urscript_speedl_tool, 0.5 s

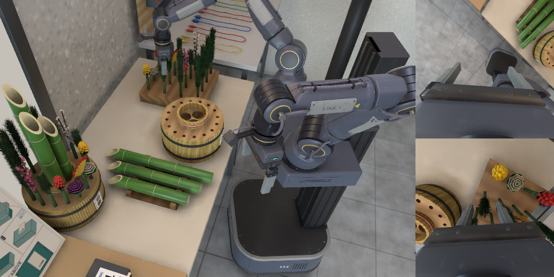R -158 947 1251, -4 100 -1, -22 0 97, 52. L 141 709 541, -3 100 -1, -31 0 95, 110. Base. Camera 1142, 2 74 67, 100 -3 0

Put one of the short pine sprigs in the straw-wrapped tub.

speedl(in_tool([0.000, 0.000, 0.000, 0.00, 0.00, 0.00]), a=5) # right
rq_move(192) # right
speedl(in_tool([0.000, 0.000, 0.000, 0.00, 0.00, 0.00]), a=5) # left
rq_move(0) # left
set_base([0.000, 0.000, 0.000])
